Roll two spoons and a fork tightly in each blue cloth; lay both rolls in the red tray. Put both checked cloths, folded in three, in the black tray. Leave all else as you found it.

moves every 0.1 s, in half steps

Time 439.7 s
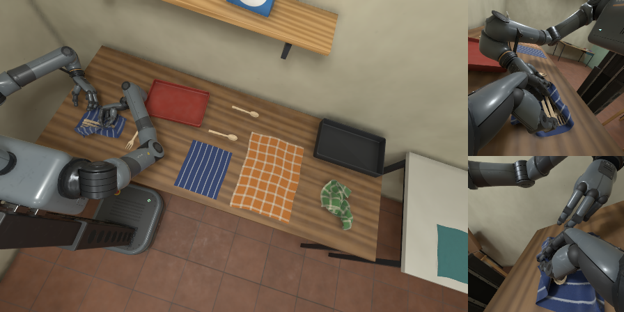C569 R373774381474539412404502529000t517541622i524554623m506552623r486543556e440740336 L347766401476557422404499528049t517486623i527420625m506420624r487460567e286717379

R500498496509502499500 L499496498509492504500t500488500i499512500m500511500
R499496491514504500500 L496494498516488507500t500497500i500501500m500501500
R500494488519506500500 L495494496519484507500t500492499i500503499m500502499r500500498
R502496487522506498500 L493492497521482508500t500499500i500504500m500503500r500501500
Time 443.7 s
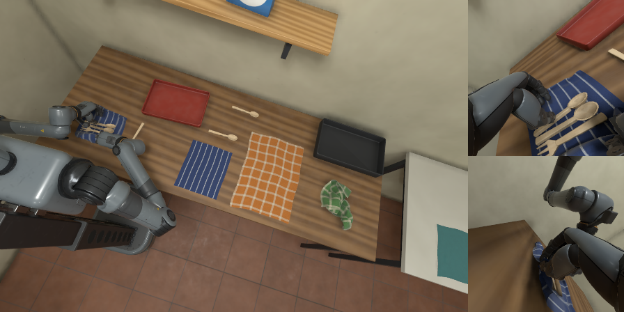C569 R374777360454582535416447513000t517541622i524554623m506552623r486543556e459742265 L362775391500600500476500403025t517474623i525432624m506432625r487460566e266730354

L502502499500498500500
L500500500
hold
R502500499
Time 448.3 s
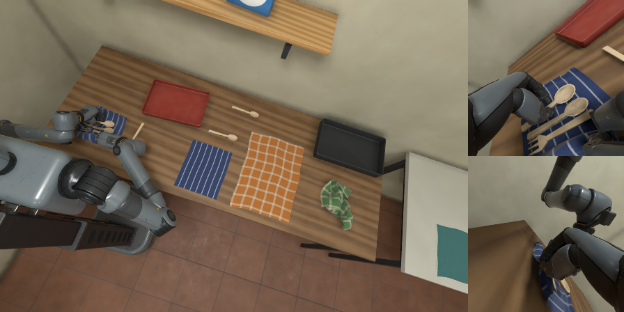C569 R374777360454581535416447513000t517541622i524554623m506552623r486543556e459742266 L363778387500600500478500403005t517464623i525442624m506443624r487459559e268733352

L497494488500506500500
L499496491500506500500t500497499i500501500
hold
Lt499501502i500501501m500502501r500502509
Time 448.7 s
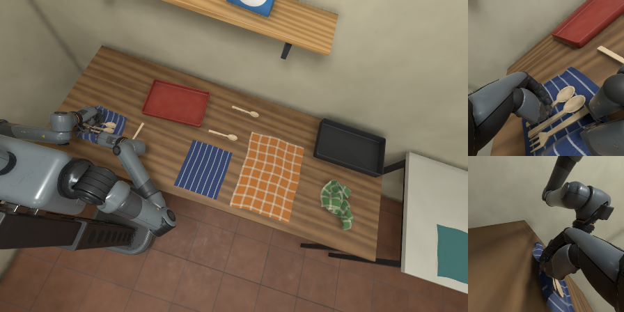C569 R374777360454581535416447513000t517541622i524554623m506552623r486543556e459742266 L363777386500600500474500403000t518459622i524444624m506445623r487458558e266732352

Li500502501
Lt499500502i500503501m500503501
Lm500500501
L499500503t500508500i501493500m500491500
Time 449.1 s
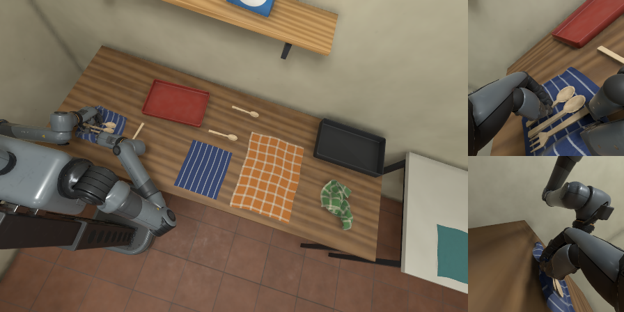C569 R374777360454581535416447513000t517541622i524554623m506552623r486543556e459742266 L363777386500600500475500403000t517460624i524446625m506447625r487460567e266732352

L500502504500498500500t500510500i501490500m500489500
L500504507500496500500
L500504512500494500500
L500506512500494500500m500498500
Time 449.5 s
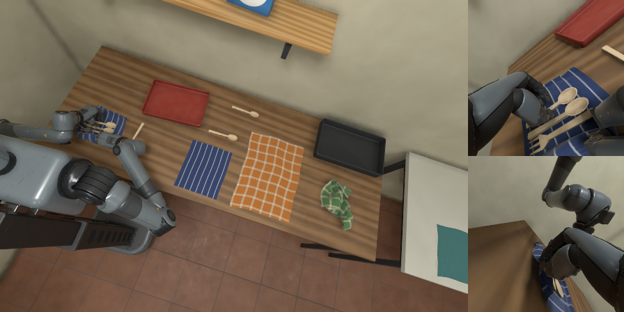C569 R374777360454581535416447513000t517541622i524554623m506552623r486543556e459742266 L363778388500600500478500402017t517470624i525436625m506437625r487460567e267732352

L500506512500494500500
L500508512500496500500
L501512509500496500500
L500512504
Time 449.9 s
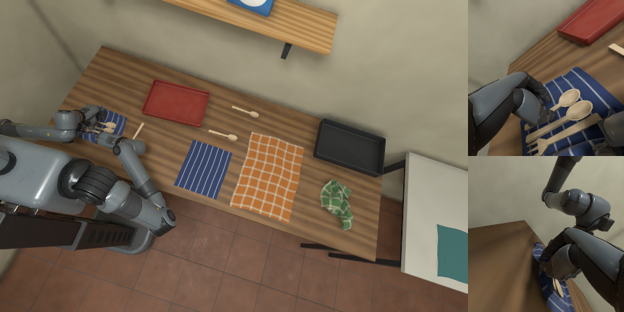C569 R374777360454581535416447513000t517541622i524554623m506552623r486543556e459742266 L363780390500600500481500402017t517470624i525436625m506436625r487460567e268733353

L500512500
L500508500
L500506500
hold
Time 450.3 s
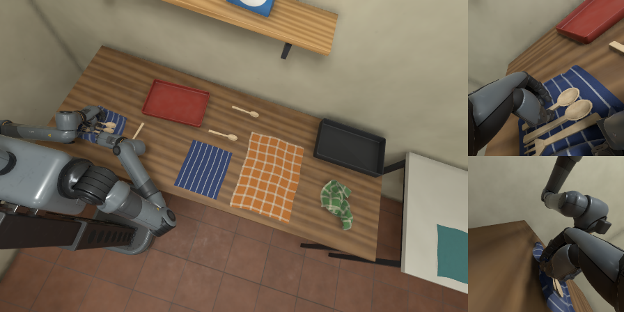C569 R374777360454581535416447513000t517541622i524554623m506552623r486543556e459742266 L363782390500600500481500402017t517470624i525436625m506436625r487460567e268734352

hold
hold
L500504500
L500506500
L500506500
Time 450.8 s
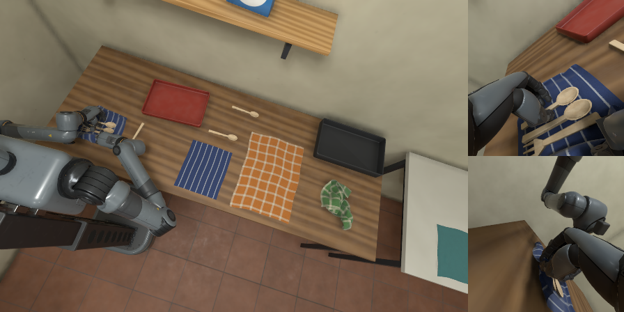C569 R374777360454581535416447513000t517541622i524554623m506552623r486543556e459742266 L363783390500600500481500402017t517470624i525436625m506436625r487460567e268734352

L500504500
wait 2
L499502498t500493500i499506500m500505500
L498502497
L498502497i499507500m500505500
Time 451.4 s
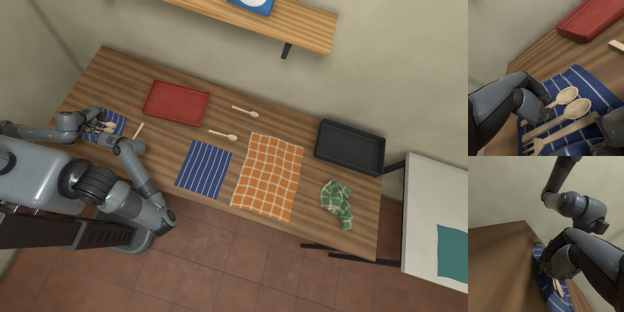C569 R374777360454581535416447513000t517541622i524554623m506552623r486543556e459742266 L363783390500600500481500402009t516466624i525441625m506440625r487460567e268734352

Lt500493499i499507499m500505500
L499502498t500497499i500503499m500501500
Lt501492498i500505499m500503499r500500499
Lt501490497i500506498m500504498r500500497
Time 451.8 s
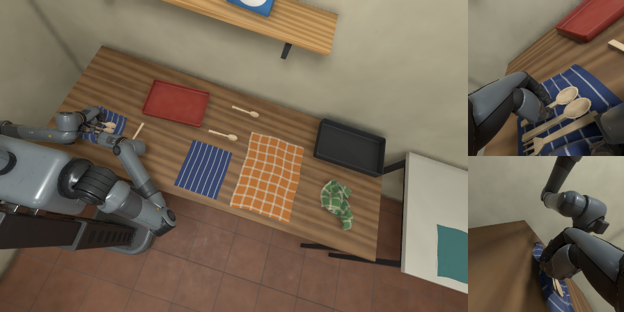C569 R374777360454581535416447513000t517541622i524554623m506552623r486543556e459742266 L363783389500600500481500402007t516465624i524442625m506441625r487460567e268734351

hold
Lt501490497r500500497
Lr500500497
hold
